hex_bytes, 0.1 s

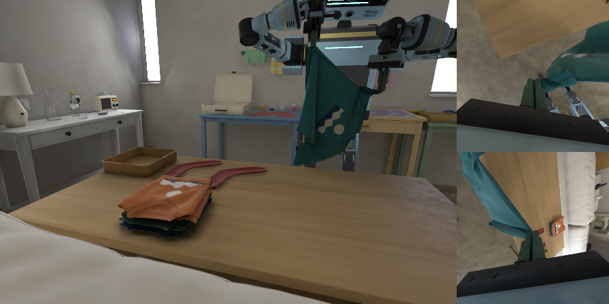R 337 -128 1101, -18 81 -55, -24 -58 -78, 2. L 585 32 1016, -5 100 -6, -65 1 76, 2. Base. Camera 354, 0 27 96, 100 0 0

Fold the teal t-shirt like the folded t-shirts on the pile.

8318167DE7DA7FE7FEF7D80380E8477F17DD8D4FA6800800800
